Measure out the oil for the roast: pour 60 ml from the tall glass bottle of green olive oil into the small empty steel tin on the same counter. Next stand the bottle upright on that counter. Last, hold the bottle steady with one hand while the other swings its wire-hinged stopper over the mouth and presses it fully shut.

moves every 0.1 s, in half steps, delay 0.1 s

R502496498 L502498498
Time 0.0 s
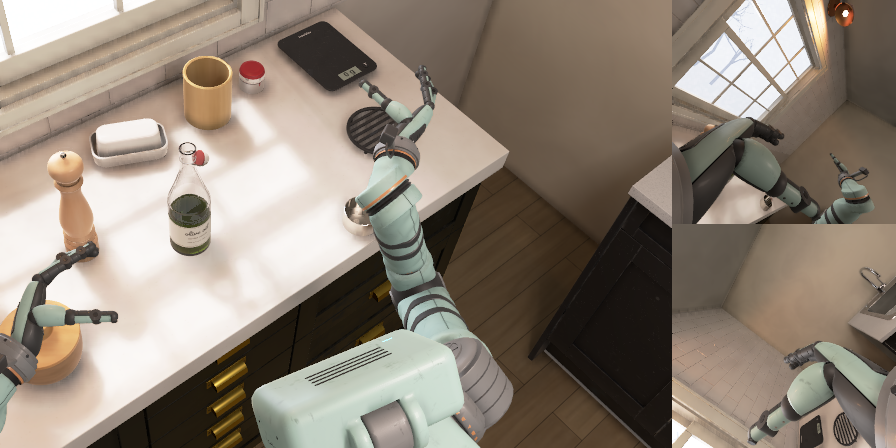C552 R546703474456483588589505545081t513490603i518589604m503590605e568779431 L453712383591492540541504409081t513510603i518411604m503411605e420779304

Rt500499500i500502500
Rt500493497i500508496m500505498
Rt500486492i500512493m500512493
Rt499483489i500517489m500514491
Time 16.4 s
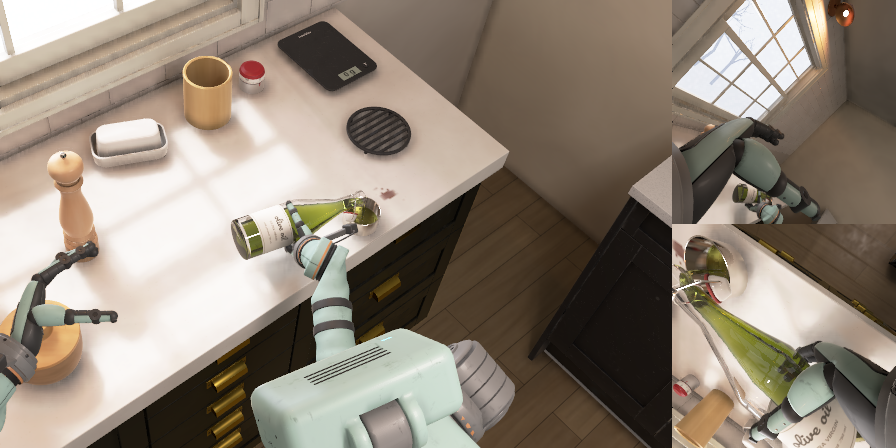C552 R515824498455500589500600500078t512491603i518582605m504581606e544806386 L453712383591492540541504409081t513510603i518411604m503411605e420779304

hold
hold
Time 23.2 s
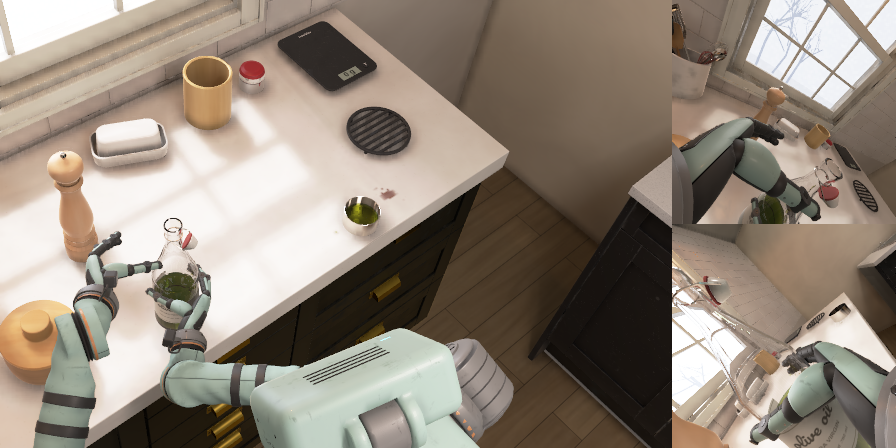C552 R464816453434497575575502566078t511491603i518582605m503580606e545802397 L452778441565526571576479438081t513510603i518411604m503410605e439789325

R500504496 L519542523e511496517
L511520509e505496510
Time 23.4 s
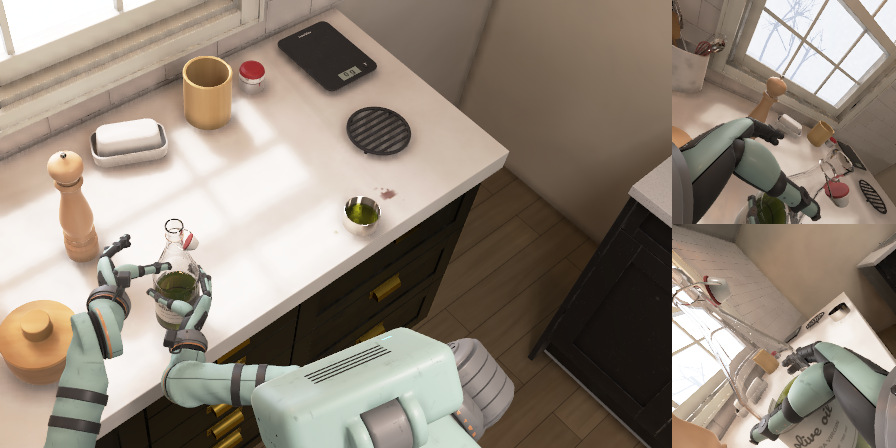C552 R464816453434497575575502566078t511491603i518582605m503580606e545802397 L455785445564527572577479439081t513510603i518411604m503410605e441789327

R502496498
hold
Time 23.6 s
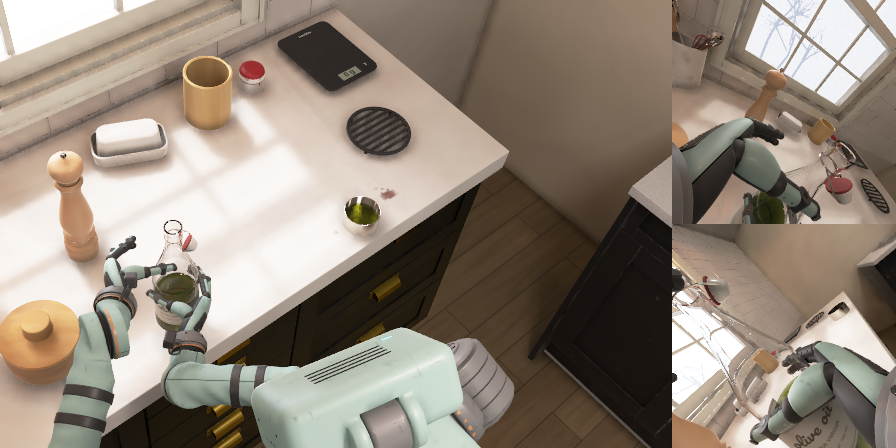C552 R464817453434497575575502566078t511491603i518582605m503580606e544802396 L456788446564527572577479439081t513510603i518411604m503410605e442788328

hold
L502496498
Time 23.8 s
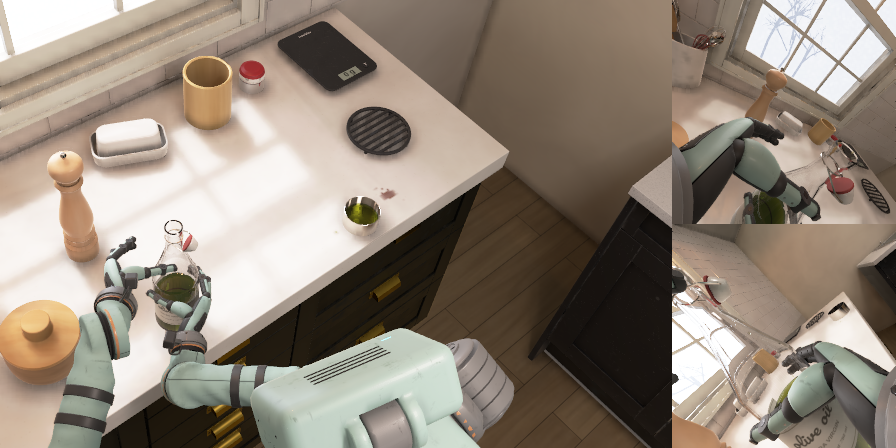C552 R464817453434497575575502566078t511491603i518582605m503580606e544802396 L456788446564527572577479439081t513510603i518411604m503410605e442788328

hold
L502494498
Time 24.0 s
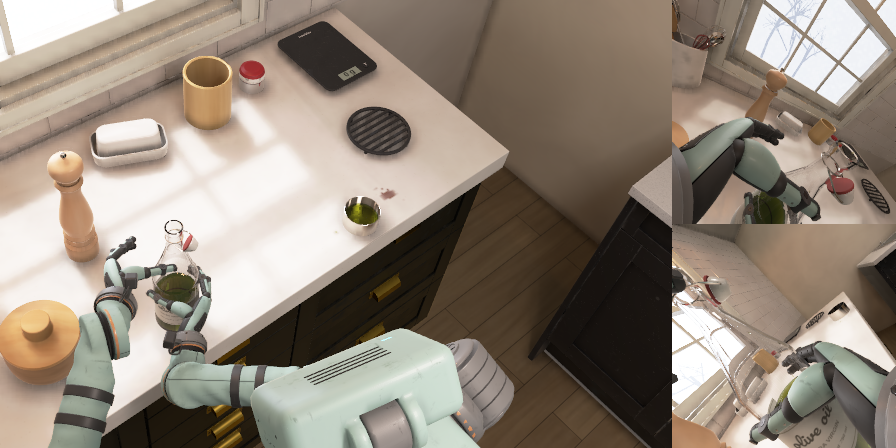C552 R464817453434497575575502566078t511491603i518582605m503580606e544802396 L456788446564527572577479439081t513510603i518411604m503410605e442788328

L502492496
hold
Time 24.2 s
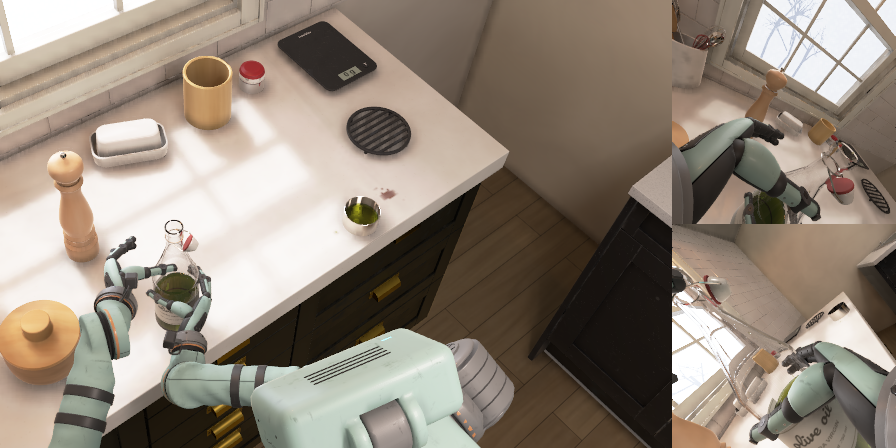C552 R464817453434497575575502566078t511491603i518582605m503580606e544802397 L456788446564527572577479439081t513510603i518411604m503410605e442788328

Rt502536503
hold
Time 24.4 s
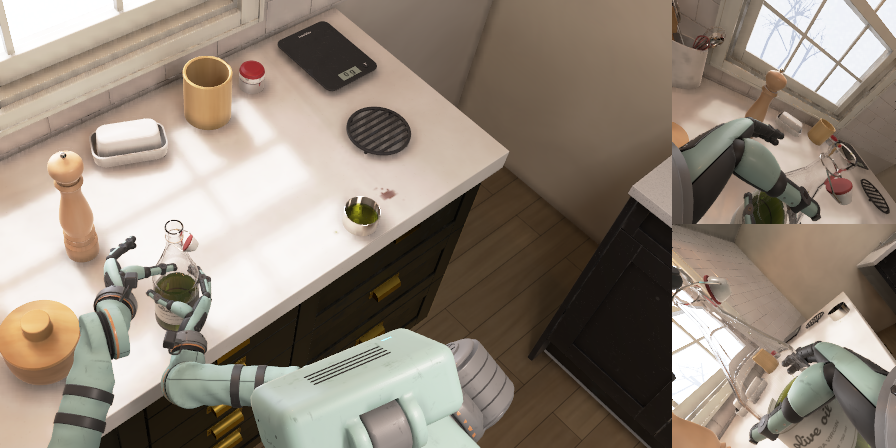C552 R464817453434497575575502566078t511491603i518582605m503580606e544802397 L456788446564527572577479439081t513510603i518411604m503410605e441788328

hold
L513504513e503492516
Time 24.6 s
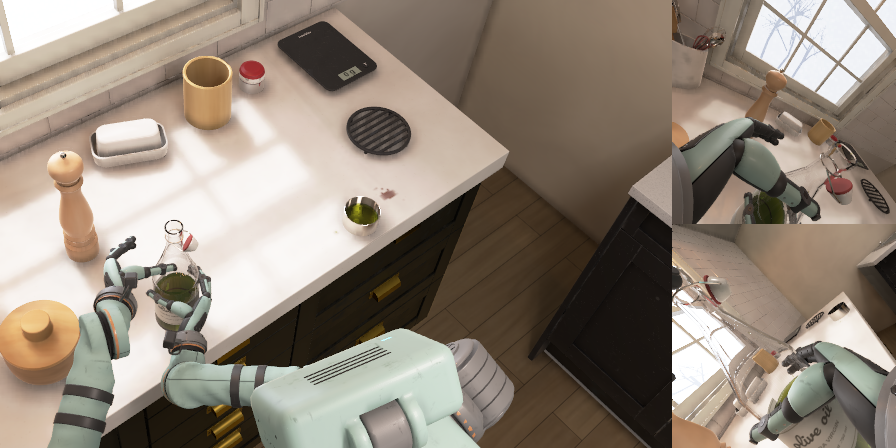C552 R464817453434497575575502566078t511491603i518582605m503580606e544802397 L456788446564527572577479439081t513510603i518411604m503410605e441788328

L522510529e508484530
L526510535e516484533
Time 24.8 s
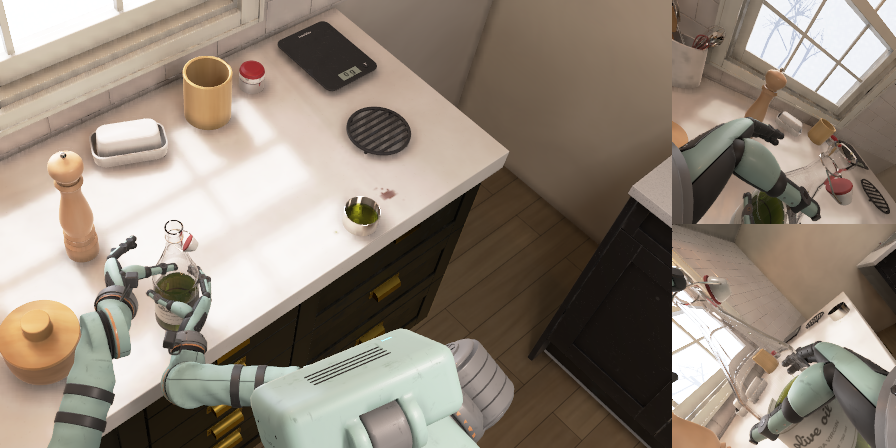C552 R464817453434497575575502566078t511491603i518582605m503580606e544802397 L457788447564527572577479439081t513510603i518411604m503410605e442788329

L526510535
L524508529
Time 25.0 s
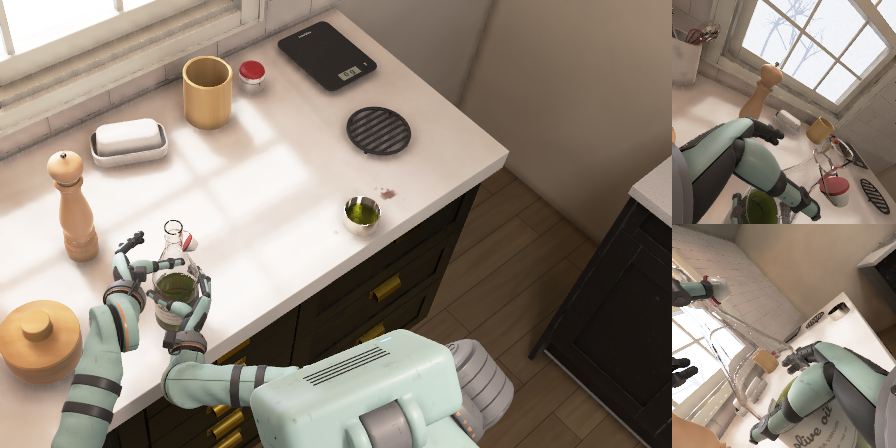C552 R464817453434497575575502566078t511491603i518582605m503580606e544802397 L459790452564527572577479439081t513510603i518411604m503410605e443786333

L519504523
L513498515498498500500
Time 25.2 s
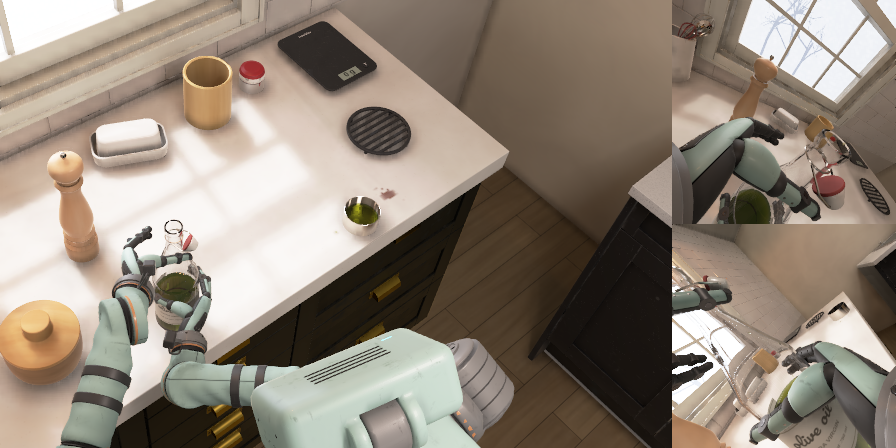C552 R464817453434497575575502566078t511491603i518582605m503580606e544802397 L462791455564527572577479439081t513510603i518411604m503410605e446785336

L508488506496498498500
L510476499492498494500e469462514
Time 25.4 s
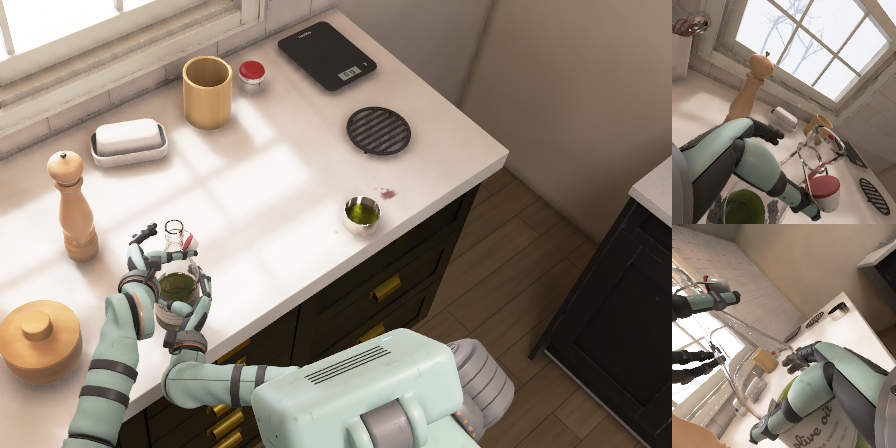C552 R464817453434497575575502566078t511491603i518582605m503580606e544802397 L463792457564528572577479440081t512511603i518411604m503410605e448784338

L506474496488494493500e443436513
L502480492486492493500e452442511
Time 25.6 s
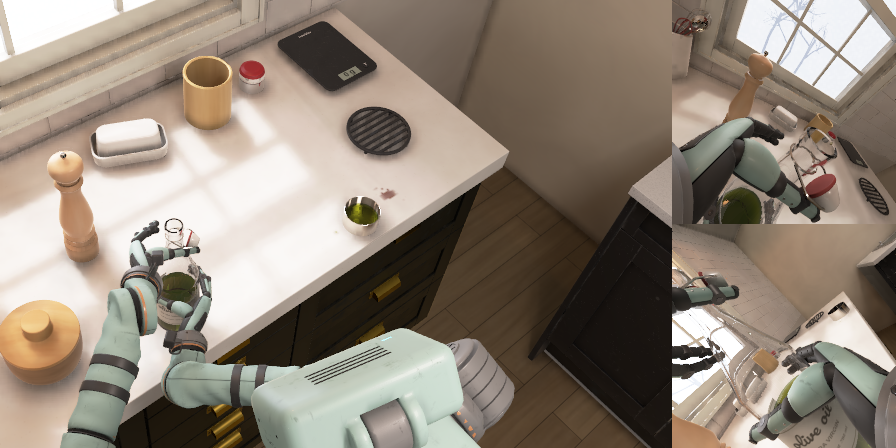C552 R464817453434497575575503566078t511491603i518582605m503580606e544802397 L464790458564528571577476441081t512511603i518411604m503410605e445781339

Rt500536503 L501480490486494493500t501497501i500502501m500502500e472458509
L503478490484496493500t501494502i500504501
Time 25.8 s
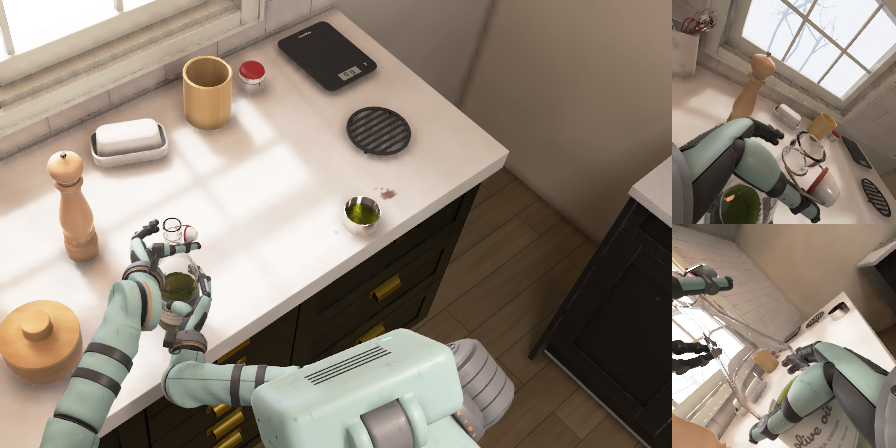C552 R464817453434497575575502566078t511491603i518582605m503580605e544802397 L464788457563530572578471445081t512511603i518411604m503410605e440774341

L505476490484496493500t501486503i500508502m500505500
L505476490486494493500t501476503i499516503m500510500
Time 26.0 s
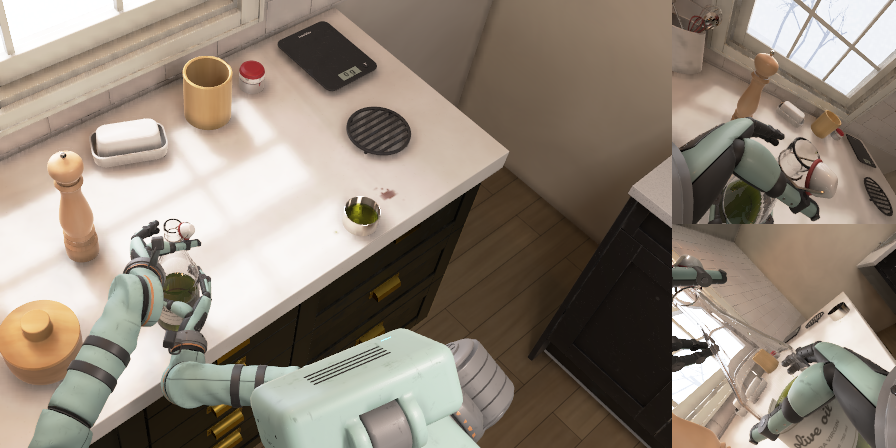C552 R464817453434497575575502566078t511490603i518582605m503580606e544802397 L464786456562533571578465448081t512509604i518413605m503412605e438771341

L503478488486494493500t501480503i500512503
L499478490486496493500t501479501i500513502m500508501
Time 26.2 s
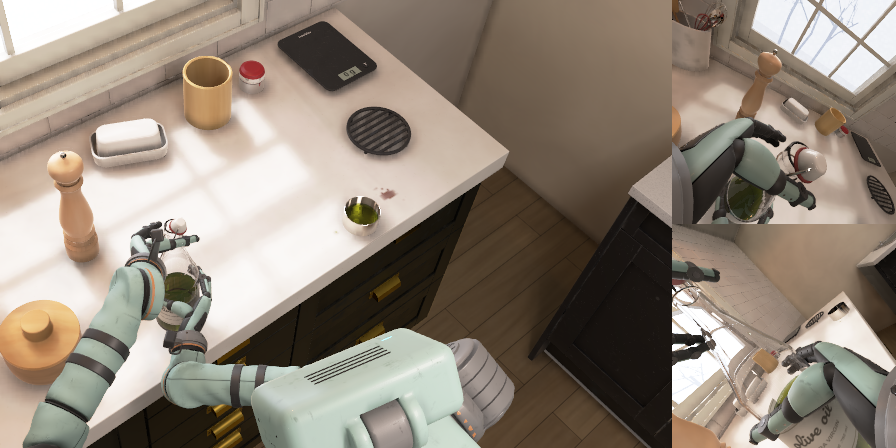C552 R464817453434497575575503566078t511490603i518582605m503580606e544802397 L465784455561535571578460452068t512498606i518420606m503416605e437768342

L497478490486496493500t501491500i500505500m500502500e486466509
L495478490486494493500t502488499i500508500m500503500e486462509
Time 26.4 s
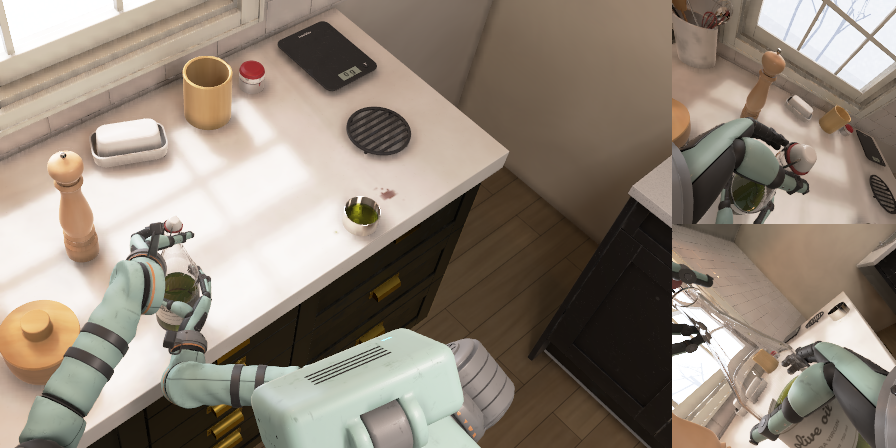C552 R464817453434497575575503566078t511490603i518582605m503580605e544802397 L465782454561537570578455456049t512486607i518428608m503421605e435766343

L494480492486494493500t502495499i500503500e488464509
L492482494486496493500t501519499i500492499m500506501e492468508
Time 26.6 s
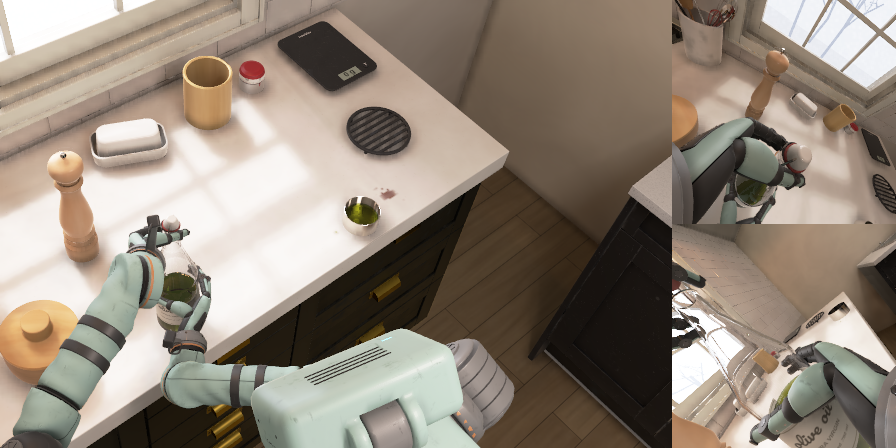C552 R464817453434497575575502566078t510490603i518582605m504580605e544802397 L464780453561539569577451460040t511480607i517432608m504423605e434762343

L492484494488496495500t502513497i500500497m500510500
L498482494492496496500t503517496i500496497m500503500
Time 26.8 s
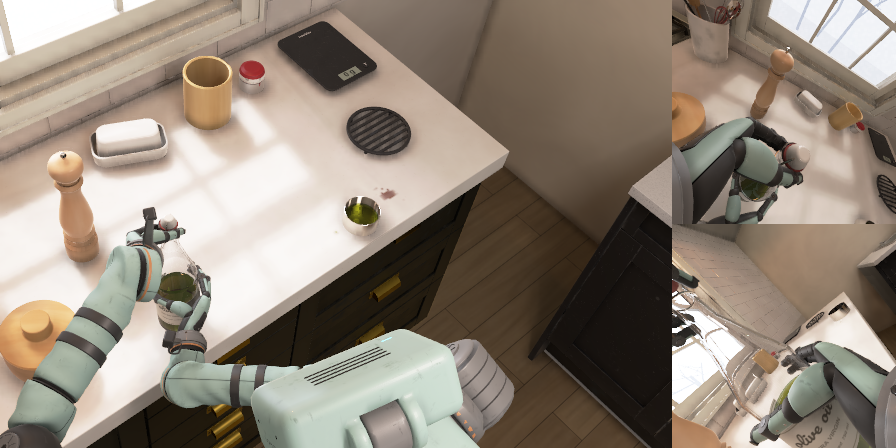C552 R464817453434497575575502566078t510490603i519582605m504580605e544802397 L463779453560541568577446464040t511481607i517432608m504425606e433758344

L502484496t502518497i500489498m500500499
Rt503536503i499477501 L504486496t501514499i500493499
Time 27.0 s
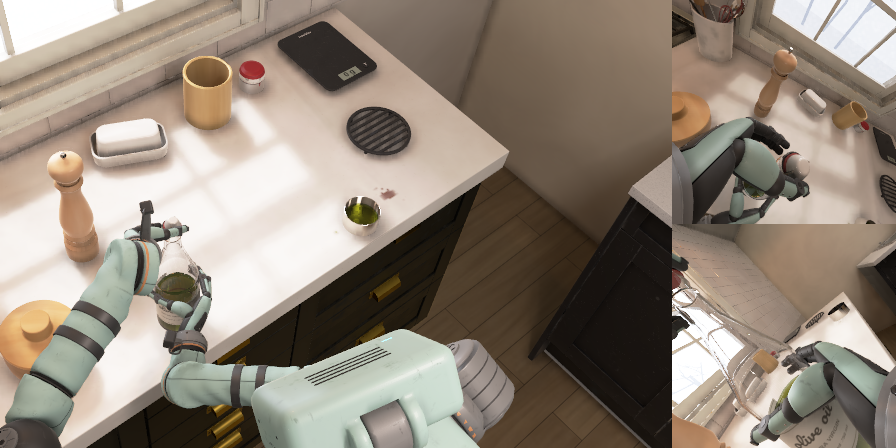C552 R464817453434497575575502566078t510490603i518582605m504580606e544802397 L463777453560542568576444467048t512492605i517432606m504431606e433756345

L506488496i500502500m500502500
L506490496i500504500
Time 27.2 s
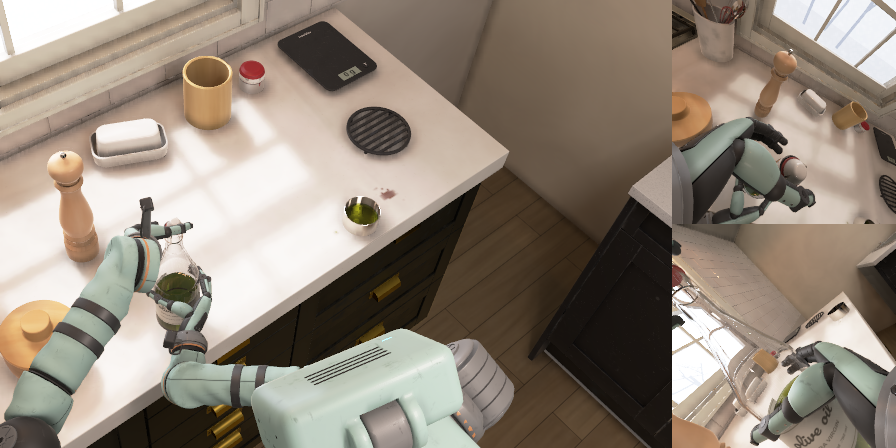C552 R464817453434497575575502566078t510490603i518582605m504580606e544802397 L463776452560542568576444468065t513504604i517423606m504429605e432755345

L506490496t500500501i500505500
Li500504500
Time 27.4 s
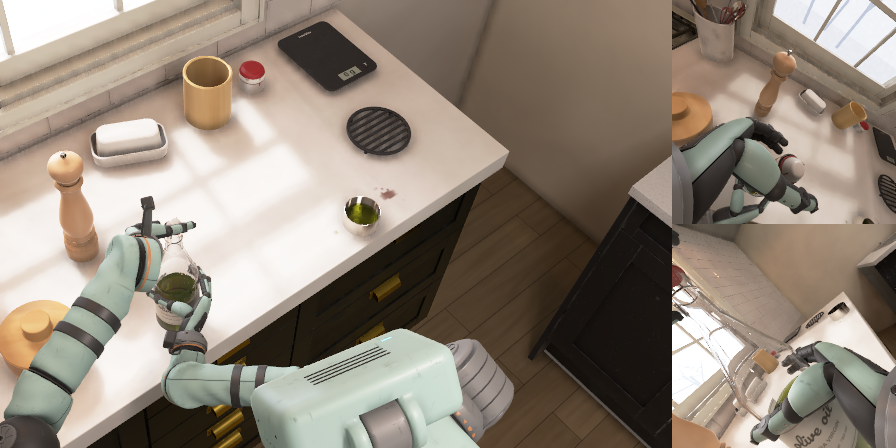C552 R464817453434497575575502566078t510491603i518582605m504580606e544802397 L464775452560542568576444468064t513506604i517427606m504430605e432755345

Lt500489502m500502500
Lt500498500i500501500m500500499
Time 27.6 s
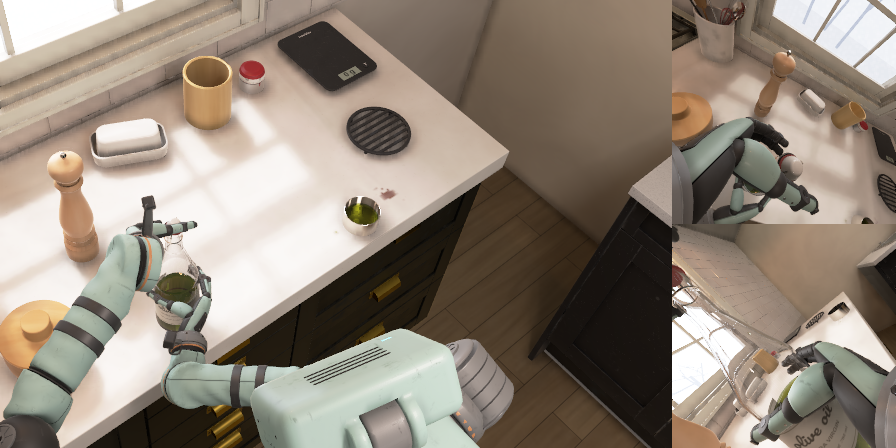C552 R464817453434497575575502566078t510491603i518582605m504580606e544802397 L464775452560542568576444468063t513506605i517429605m504431606e432755345

Lt500494500i500501500
Lt500493499m500499500
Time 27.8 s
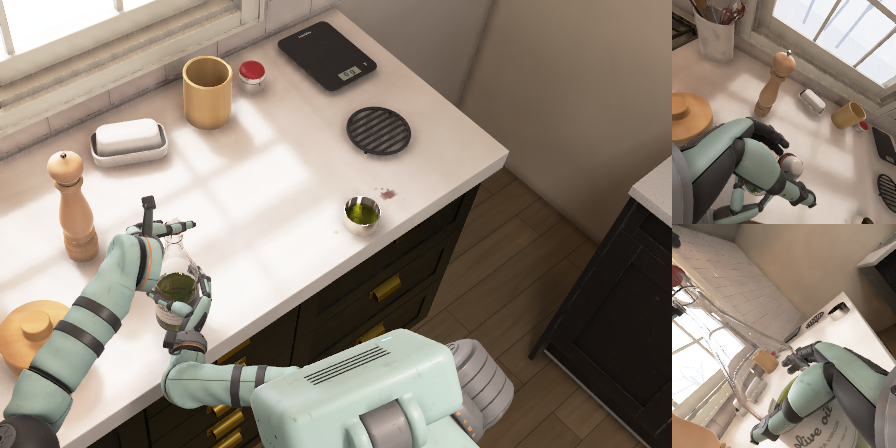C552 R464817453434497575575502566078t510491603i518582605m504580606e544802397 L464775452560542568576444468056t513500606i517431606m504432605e432755345

Lt500491499i500502499m500501500
Lt500492500i500503500m500502501
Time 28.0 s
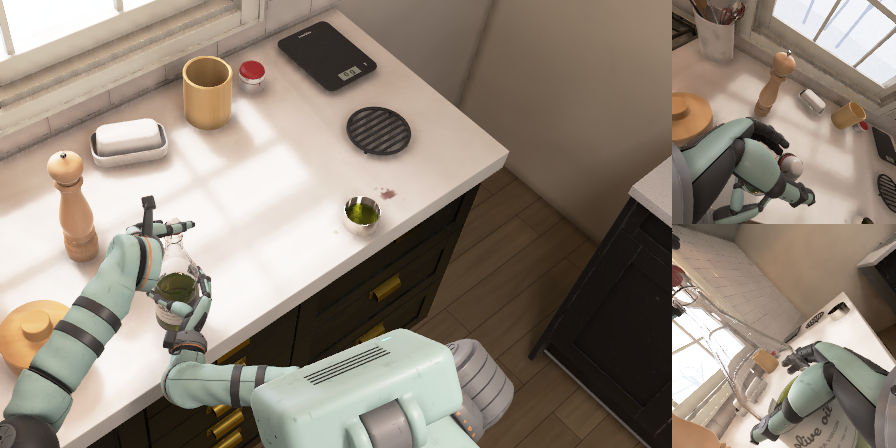C552 R464817453434497575575502566078t510491603i518582605m504580606e544802397 L464775452560542568576444468054t513498605i517431606m504431605e432755345

Lt500499500i500503500m500502500
L502496500t500490499i500509499m500506499
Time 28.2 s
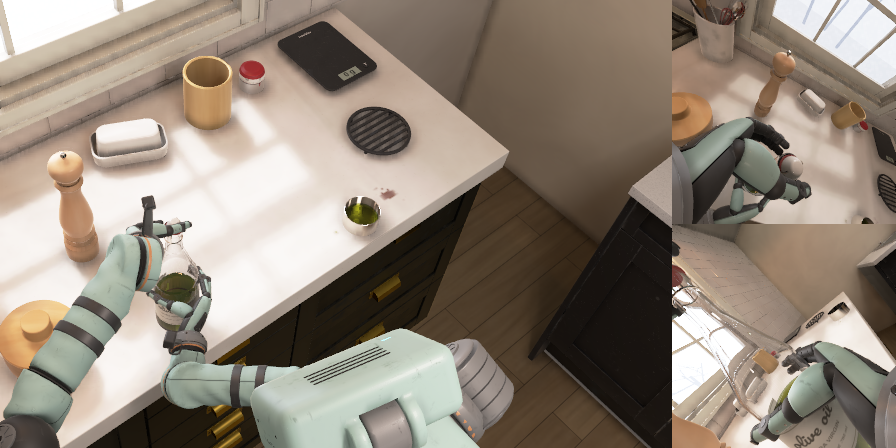C552 R464817453434497575575502566078t510491603i518582605m504580606e544802397 L464775452560542568576444468047t513492605i517433605m504432605e432755345

Lt500498500i500501500m500501500
Lt500497499i500498500
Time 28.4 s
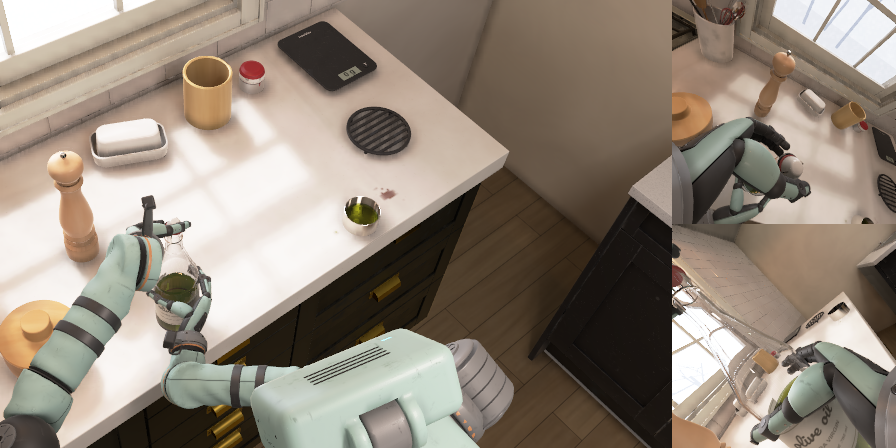C552 R464817453434497575575502566078t510491603i518582605m504580606e544802397 L464775452560542568576444468043t513491605i517436605m504434605e432755345

Rt504536503 Li500499501m500500501
Lt500495500i500504500m500505500
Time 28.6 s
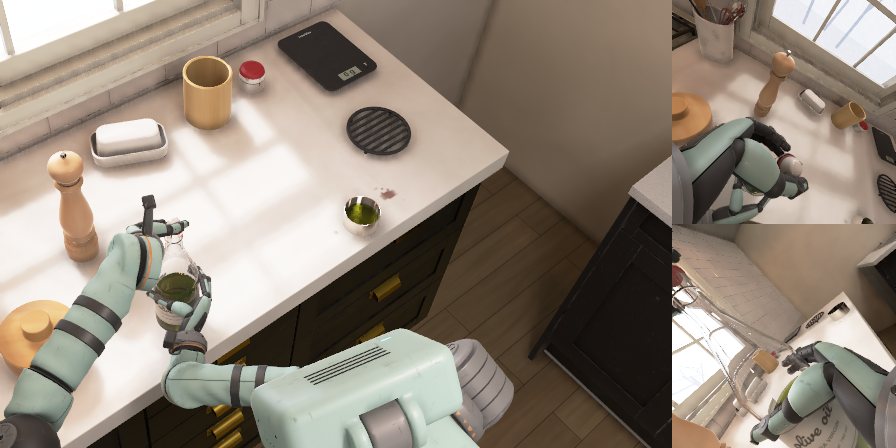C552 R464817453434497575575502566078t510491603i518582605m504580606e544802397 L464775452560542568576444468040t513488605i517436605m504435605e432755345

hold
Li500505500m500505500
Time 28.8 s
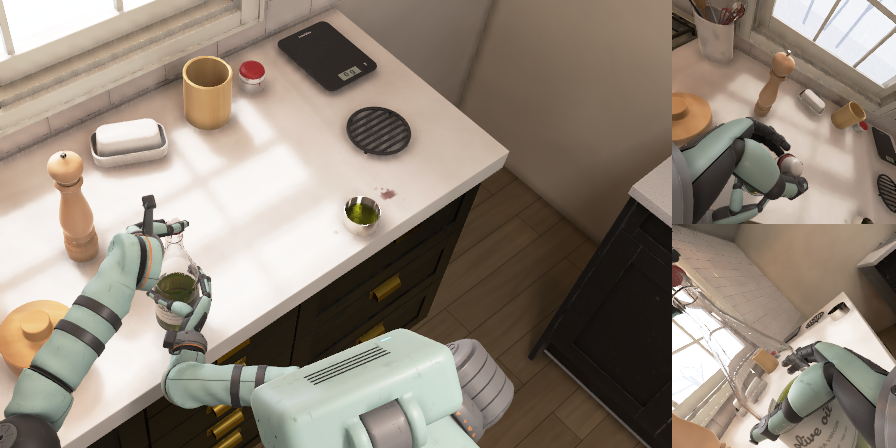C552 R464817453434497575575502566078t511491603i518582605m504580606e544802397 L464775452560542568576444468038t513487604i517437605m504436605e432755345

Lt500501500i500505500m500500499
Li500505500
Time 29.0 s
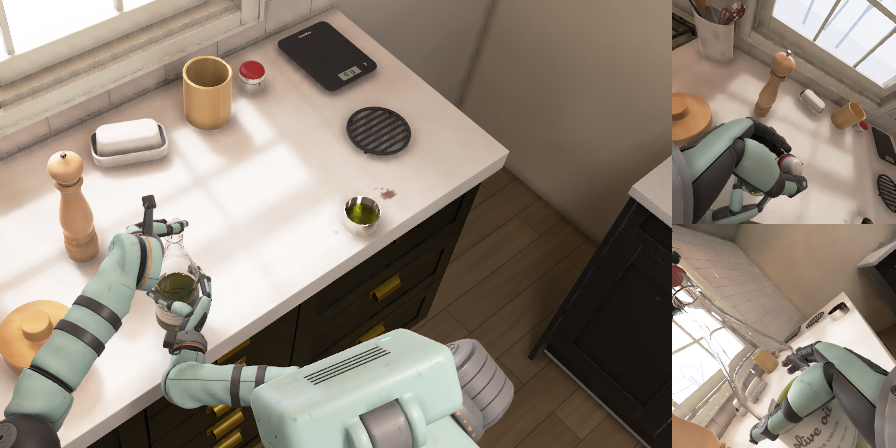C552 R464817453434497575575502566078t511491603i518582605m504580606e544802397 L464775452560542568576444468035t513486605i517440605m504437606e432755345

Li500505500
Li500505500
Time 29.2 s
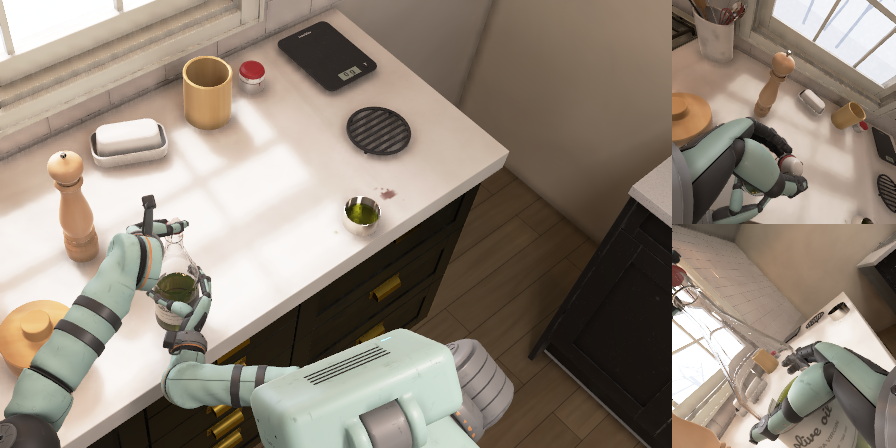C552 R464817453434497575575502566078t511491603i518582605m504580606e544802397 L464775452560542568576444468035t513487605i517443605m504437605e432755345

Li500505500m500499500
Lt500497500i500501500
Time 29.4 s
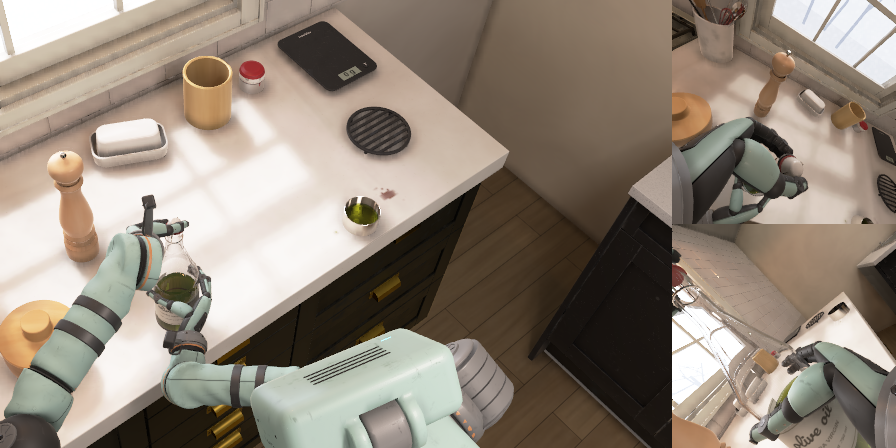C552 R464817453434497575575502566078t511491603i518582605m504580606e544802397 L464775452560542568576444468034t513487605i517445605m504437605e432755345

Lt501488498i500506498m500503500
Lt501483497i500508497m500505499
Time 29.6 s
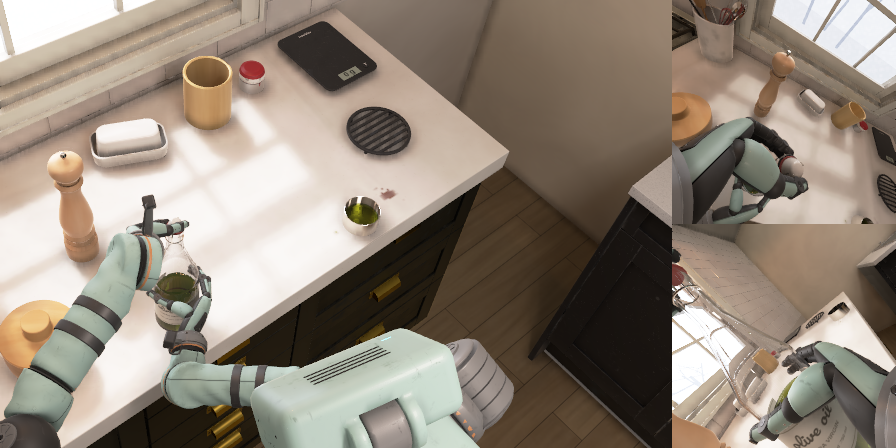C552 R464817453434497575575502566078t511491603i518582605m504580606e544802397 L464775452560542568576444468034t513488605i517446606m504436605e432755345

Li500509497
Lt501483497i499511496m500506499
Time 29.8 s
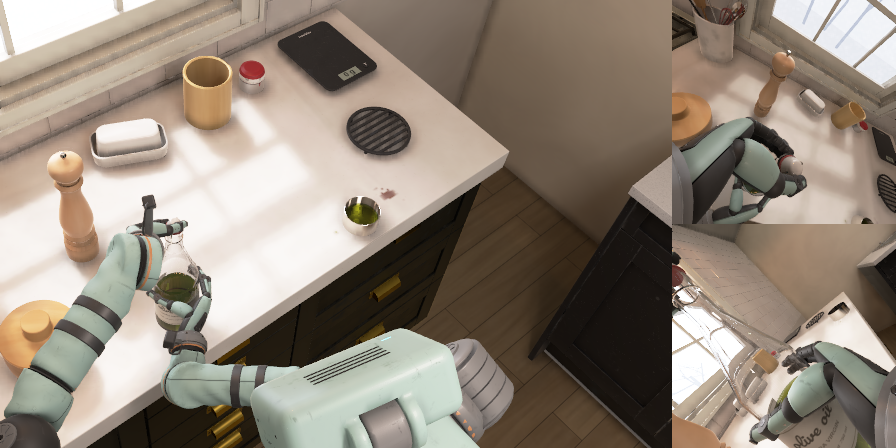C552 R464817453434497575575502566078t511491603i518582605m504580606e544802397 L464775452560542568576444468030t513484604i518447605m504438605e432755345

R502494498500500500500 Lt501482496i499513496m500507499
Lt502482495i499514495m500507498
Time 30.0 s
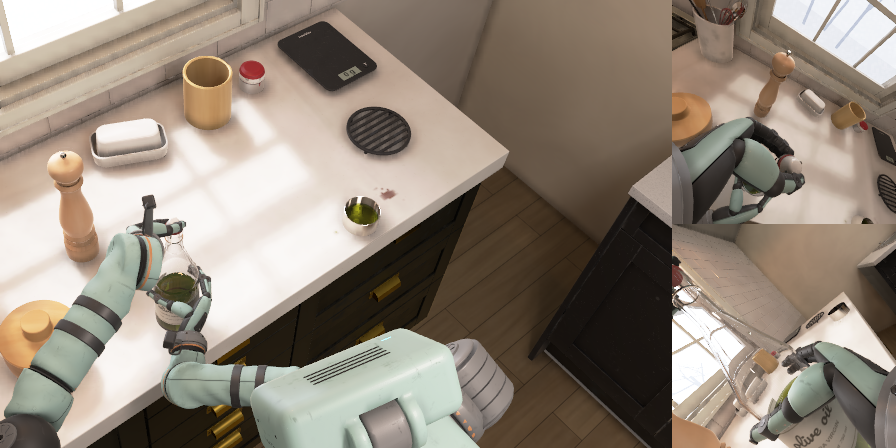C552 R464817453434497575575502566078t511491603i518582605m504580606e544802397 L464775453560542568576444468026t513481604i518448605m504438605e432755345

L502498496t502481495m500507498
R500496498t503532503i499480501m500484498
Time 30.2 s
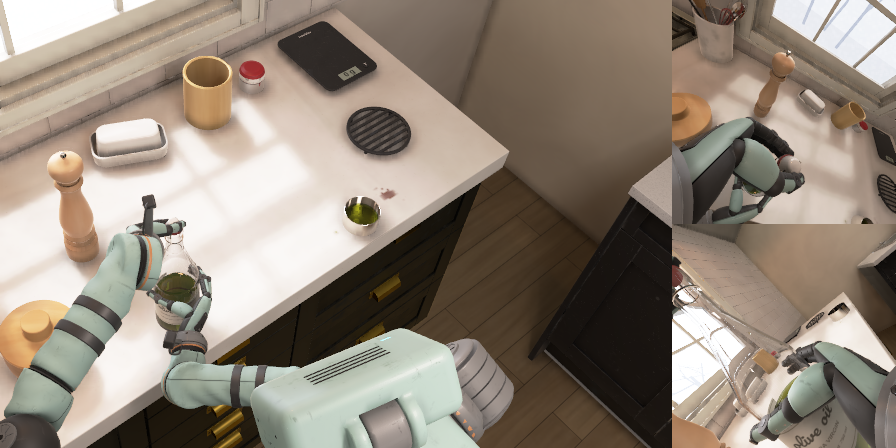C552 R464817453434497575575502566078t511491603i518582605m503580606e545802397 L464775453560542568576444468025t513481604i517449605m504439605e432755345

Rt501514503i500491501m500492500 Lt501491498i500506498m500503499
Rt500499500i500500501m500500501 Lt500499500i500501500m500501500
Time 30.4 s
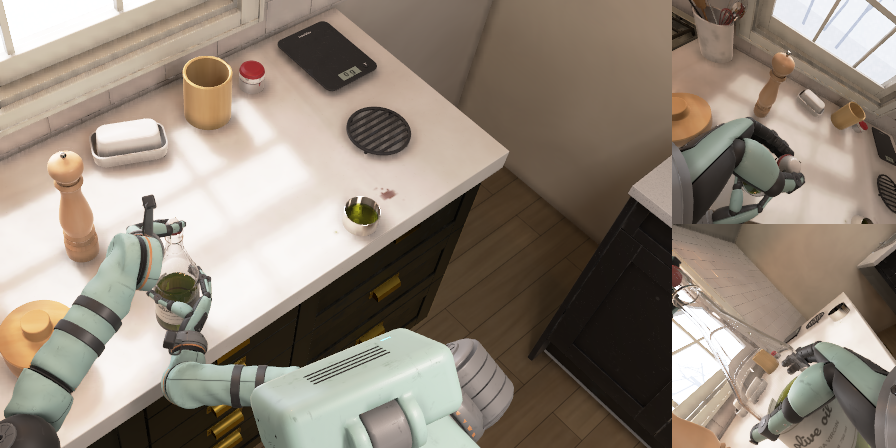C552 R464817453434497575575502566078t511491603i518582605m503580606e544802397 L464775452560542568576444468025t513481604i517449605m504439605e432755345

R502494498t500499499i500501500m500501500 Lt500501500i500499500m500499500
Rt500501500i500499500m500499500 Lt500499500i500501500m500500501
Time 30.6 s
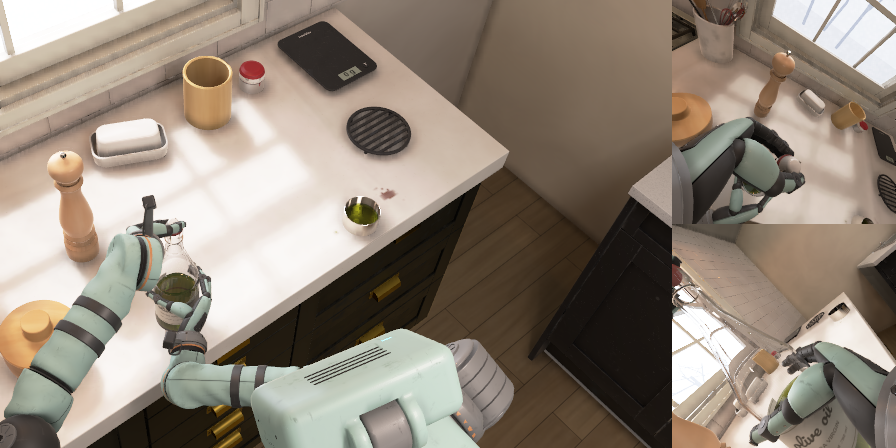C552 R464817453434497575575502566081t510489603i518583605m503581606e544802397 L464775452560542568576444468025t513482604i517449605m504439605e432755345

R502494498t501502500i500498500m500500499 Lt500500499i500499500m500499500
R502494498i500500501m500501500 L500494496m500499500
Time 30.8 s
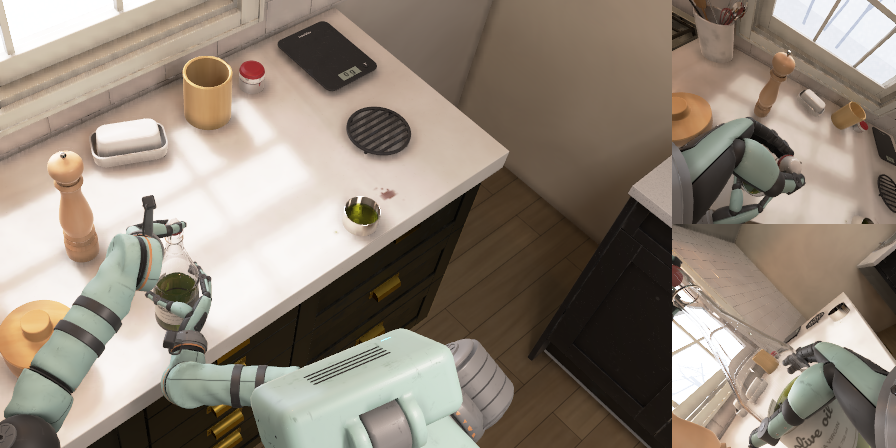C552 R464817453434497575575502566081t510488602i517584605m503582606e545802397 L464775452560542568576444468026t513482604i517448605m504439605e432755345

Rt502494497i500508499m500510499 L500494494t500506500i500492500m500492500
R502494498t503489494i501514495m500513497 L500494492t500503501i500488500
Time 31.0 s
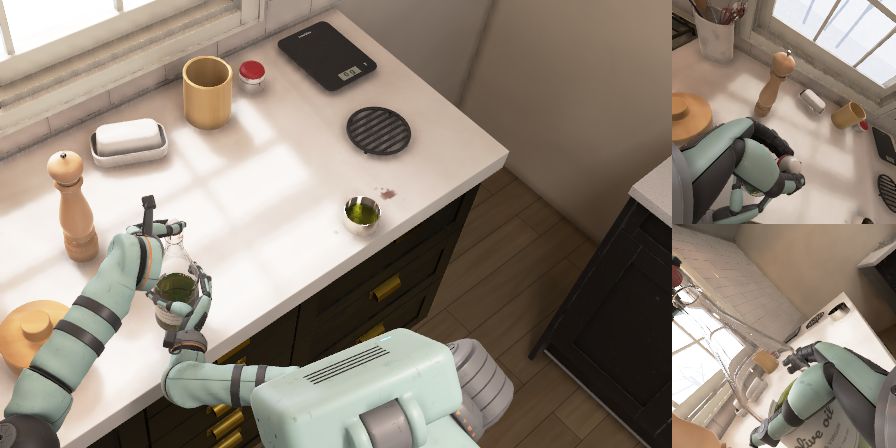C552 R464816453434497575575502566081t510488602i517584605m503582605e545802397 L464775452560542568576444468027t513482604i517447605m504438605e432755345

Rt502492496m500510497 L493488482t500507501i500484499m500493500
R502498496t501495497i500506497 L484478471t500502500i500492499m500499500
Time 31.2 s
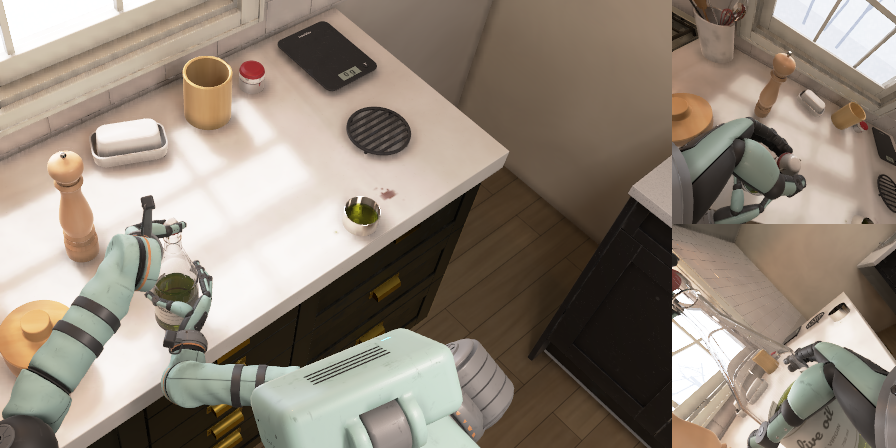C552 R464816453434497575575502566081t512483600i517591603m503590605e545802397 L464774452560542568576444468036t513486604i517441605m504433605e432755345

R504498494t500494496i500504497m500507496 L476472459t500506500i500493500m500496500
R506496492t500492494i500503497 L471466449t500503500i500500501m500499500
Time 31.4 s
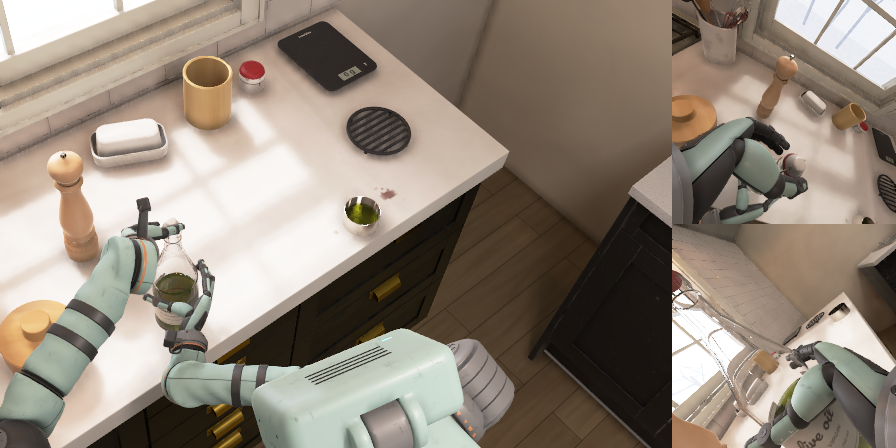C552 R464816453434497575575502566081t512479597i518597600m503594603e545802397 L462772449560542568576444468044t512488604i517432605m504431605e429754343

R515496483t500491492i500507494m500510493 L469464446t500508500i500495500m500493500
R526494471i500512490m500510492 L469464446t500505500i500499500m500498500
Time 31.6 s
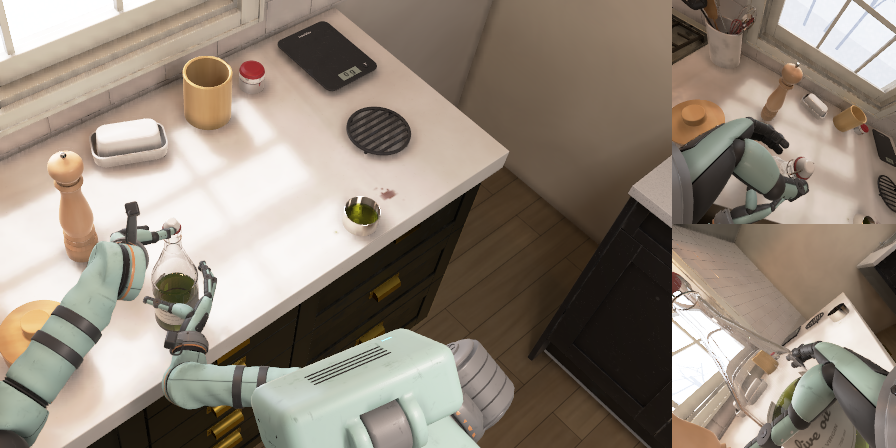C552 R465816453434497575575502566081t512474595i518598599m503598600e545803396 L458769444560542568576444468048t512491604i517430605m504429605e424752338

R538494458i500510492m500510492 L476468453t500507500i500494500m500493500
R545494450 L482474463t500510500i500490500m500490500
